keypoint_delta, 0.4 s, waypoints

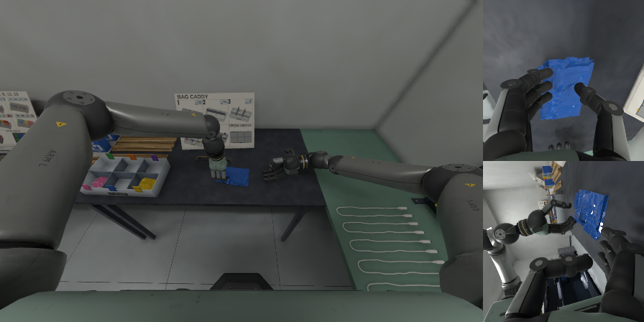R 103 556 450, -98 21 1, 21 98 -1, 21, tips 0 27 111, 23 66 147, 0 66 147, -23 65 147. L -93 618 469, 3 98 19, 11 -19 98, 35, tips 0 27 145, 23 -25 147, 0 -26 146, -23 -26 147. Base. Head 0 49. Camera 1430, 0 75 66, 100 0 0

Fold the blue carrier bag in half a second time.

R501501500500503500499495500t500500500i500500500m500500500r500500500 L501529499500500505499501496t500499500i500500500m500500500r500500500 B500500500
